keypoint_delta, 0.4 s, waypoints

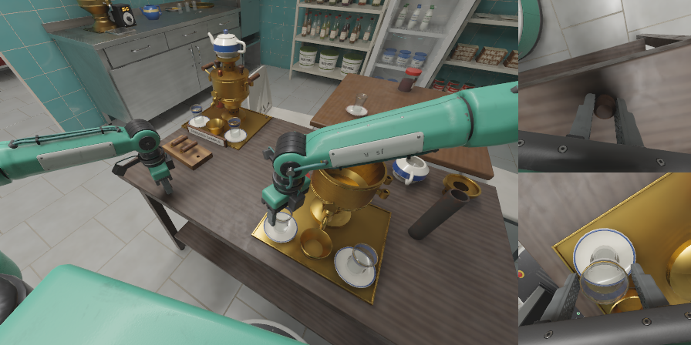R 63 475 305, -1 100 1, 79 0 61, 64. L -307 535 448, 0 100 0, -55 0 83, 24. Base. Head 15 46. Camera 1278, 0 72 69, 100 0 0

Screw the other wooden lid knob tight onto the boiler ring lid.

R498493500497501497509499504 L501493499506499492492500513 B500500500
